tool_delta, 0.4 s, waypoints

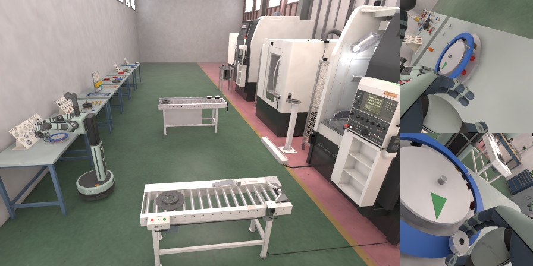R -2118 1396 2935, 0 100 0, 88 0 -48, 34, tips 12 16 104, 20 62 106, 6 62 105, -8 34 55. L -1951 1336 2651, 0 100 0, 13 0 -99, 35, tips 12 -16 104, 20 -63 105, 5 -63 105, -8 -34 55. Base. Camera 2307, 1 41 91, 100 -1 0

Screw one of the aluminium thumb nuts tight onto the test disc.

R501501499500500503477t500508501i500496500m500491500r500500500 L500500500t500501500i500500499m500500499r500500500 B500500500
